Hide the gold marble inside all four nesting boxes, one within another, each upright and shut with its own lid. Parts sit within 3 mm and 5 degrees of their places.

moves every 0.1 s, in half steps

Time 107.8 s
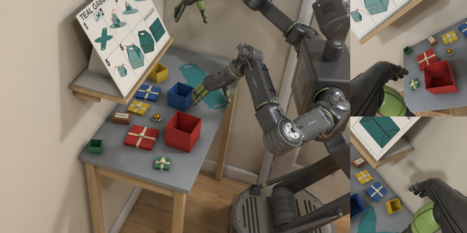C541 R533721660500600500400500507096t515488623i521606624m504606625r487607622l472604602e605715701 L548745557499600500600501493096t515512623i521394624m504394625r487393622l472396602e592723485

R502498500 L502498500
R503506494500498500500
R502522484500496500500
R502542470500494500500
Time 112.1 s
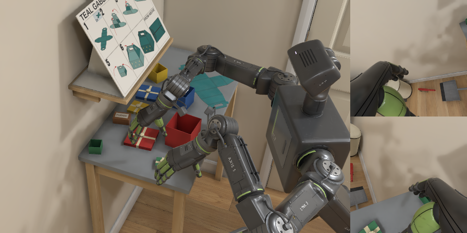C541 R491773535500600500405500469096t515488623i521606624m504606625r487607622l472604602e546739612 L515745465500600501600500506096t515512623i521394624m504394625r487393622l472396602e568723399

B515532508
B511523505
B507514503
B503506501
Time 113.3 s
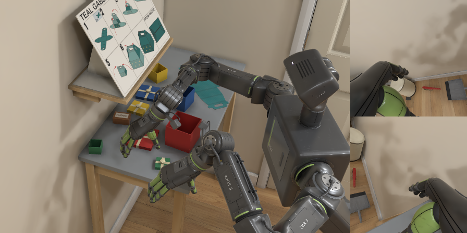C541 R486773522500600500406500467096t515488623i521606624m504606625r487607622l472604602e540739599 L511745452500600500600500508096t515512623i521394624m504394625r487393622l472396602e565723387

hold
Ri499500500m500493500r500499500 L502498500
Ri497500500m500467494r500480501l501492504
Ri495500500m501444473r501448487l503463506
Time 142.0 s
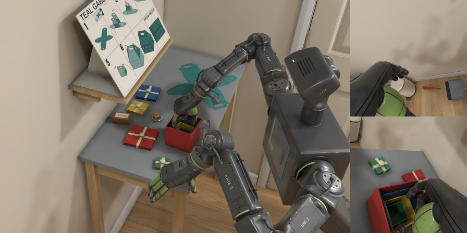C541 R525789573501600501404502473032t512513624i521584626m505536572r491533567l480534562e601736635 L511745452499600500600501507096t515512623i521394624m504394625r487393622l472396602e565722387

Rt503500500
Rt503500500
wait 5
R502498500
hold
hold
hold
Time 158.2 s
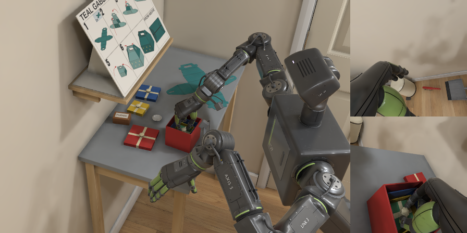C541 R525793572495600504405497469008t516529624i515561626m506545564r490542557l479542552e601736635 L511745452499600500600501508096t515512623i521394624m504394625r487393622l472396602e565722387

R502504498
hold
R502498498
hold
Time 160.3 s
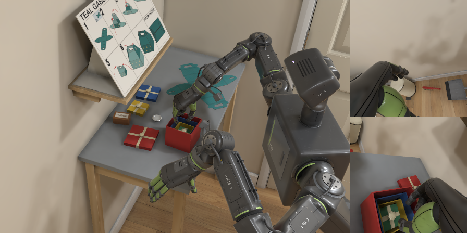C541 R523781574496600504405497469017t515524624i515570626m506543574r490540566l479539559e601736635 L511745452499600500600501508096t515512623i521394624m504394625r487393622l472396602e565722387

R455446546500498498500
R441478561498496498500
R436510566
R436530568498498502500
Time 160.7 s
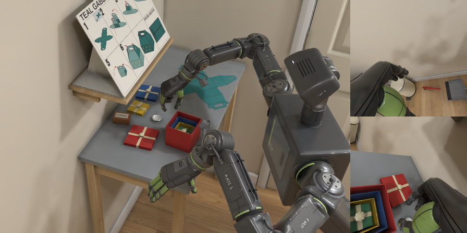C541 R510779587497600503406498467017t515524624i515570626m506543574r490540566l479539559e599737635 L511745452499600500600501508096t515512623i521394624m504394625r487393622l472396602e565722387

R436536568497498506500
R438538566496498512500
R441538565494498517500
R440538567494498517500
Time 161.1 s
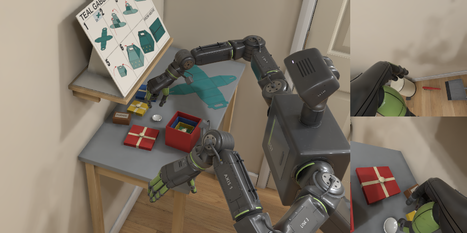C541 R496787602489599498407489465017t515524624i515570626m506543574r490540566l479539559e596739634 L511745452499600500600501508096t515512623i521394624m504394625r487393622l472396602e565723387

R438536568496498512500
R439536564500496502500
R439534560501498494500e435526485
R449526550506498489500e434524479
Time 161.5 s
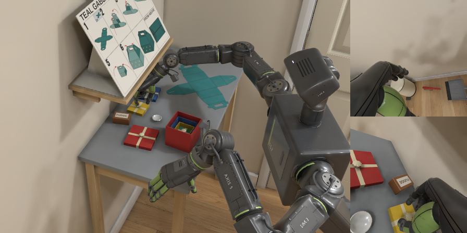C541 R482795616490599497408489463017t515524624i515570626m506543574r490540566l479539559e585745632 L511745453499600500600501508096t515512623i521394624m504394625r487393622l472396602e565723387

R463514535508498483500e435518477
R481510520508500483500e452516479
R493498507e475504491
Re494498499
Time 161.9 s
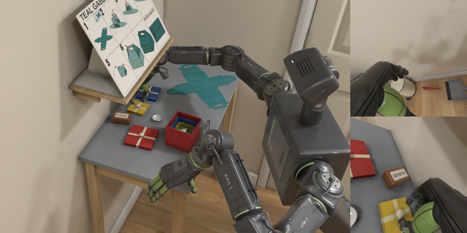C541 R479798620499600501407499463017t515524624i515570626m506543574r490540566l479539559e575748628 L511745452499600500600501508096t515512623i521394624m504394625r487393622l472396602e565722387

hold
R502496498500500500500
hold
hold
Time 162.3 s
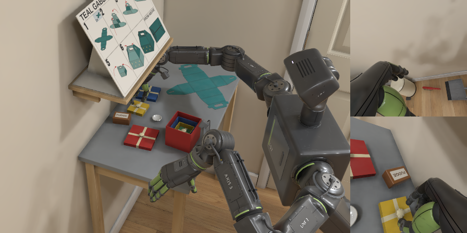C541 R479798621499600501407499463017t515524624i515570626m506543574r490540566l479539559e575748628 L511745452499600500600501508096t515512623i521394624m504394625r487393622l472396602e565723387

R503510496
R503522496
R502520498
R502512498
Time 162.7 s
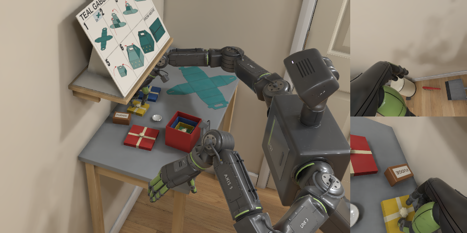C541 R479802620499600501407499463017t515524624i515570626m506543574r490540566l479539559e575749628 L511745452499600500600501508096t515512623i521394624m504394625r487393622l472396602e565723387

R502506498500502500500
hold
hold
R504498499502498500500t500505500i500494500
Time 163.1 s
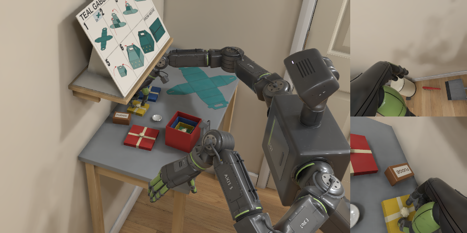C541 R479802620499600500407499463017t515524624i515569626m506543574r490540566l479539559e575749628 L511745452499600500600501508096t515512623i521394624m504394625r487393622l472396602e565723387

hold
Ri500493500
Rt500499500i501493500
Ri501493500
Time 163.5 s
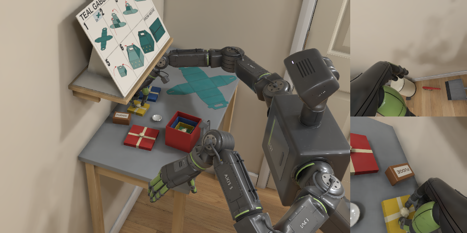C541 R479802620499600501407499463011t515527624i515562626m506543574r490540566l479539559e576749628 L511745452499600500600501508096t515512623i521394624m504394625r487393622l472396602e565723387

Ri501492499
Ri501494499
Rt500506499i501495498m500500499
Rt500511498i501493498m500500497r500500497l500500498
Ri501494498
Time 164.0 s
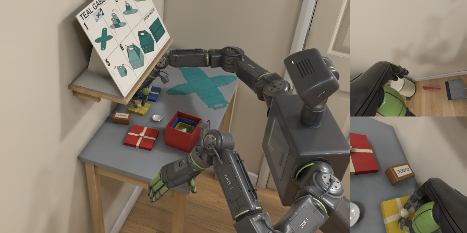C541 R479802620499600501407499463010t515526624i516558626m506544573r490540565l479539559e576749628 L511745452499600500600501508096t515512623i521394624m504394625r487393622l472396602e565723387

Rm500500497l501500497
Rt501508498i501493498m500500497r500500497
R502496498500500502500m500500497l501500498
R504488501494500513500m500500497r500500497l500500498
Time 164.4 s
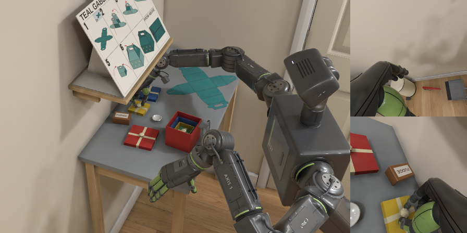C541 R479802620497600500407497462009t515527624i516558626m506544569r491540561l479539556e576749628 L511745452499600500600500507096t515512623i521394624m504394625r487393622l472396602e565723387

R508474499488500527500
R517448492488500531500m500500497r499501497l500501498
R529430478488500529500
R546430456491502521500
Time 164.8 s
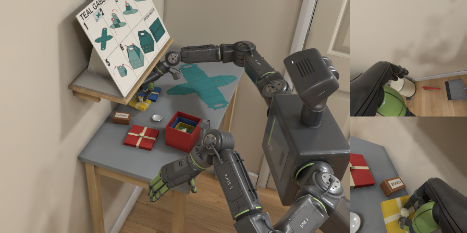C541 R483791617476597492410475464009t515527624i516558626m506544566r490541558l479540553e588745633 L511745453499600500600501507096t515512623i521394624m504394625r487393622l472396602e565723387

R561440438495502509500m500501498r500501499l500501499
R566448428500502498500
R567450424503502490500
R567450422507502481500
